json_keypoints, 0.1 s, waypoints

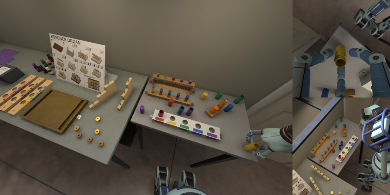R 245 -250 54, 0 0 -100, 0 100 0, 39, tips 0 -28 146, 24 14 147, -24 14 146. Base. Camera 49 222 592, 58 10 -81, 16 -99 0
{"arm": {"points": [245.5, -249.7, 174.3, 245.0, -279.3, 54.2, 245.0, -219.9, 54.3], "thumb": [0.0, -27.7, 146.3], "index": [24.3, 13.6, 146.7], "middle": [-23.9, 13.7, 146.3]}, "base": [0.0, 0.0, 0.000]}

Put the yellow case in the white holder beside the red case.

{"arm": {"points": [245.0, -249.6, 174.4, 245.0, -273.3, 54.4, 245.0, -225.9, 54.4], "thumb": [0.0, -20.3, 146.3], "index": [17.6, 10.4, 146.7], "middle": [-17.5, 9.7, 146.3]}, "base": [0.7, 0.7, 0.001]}
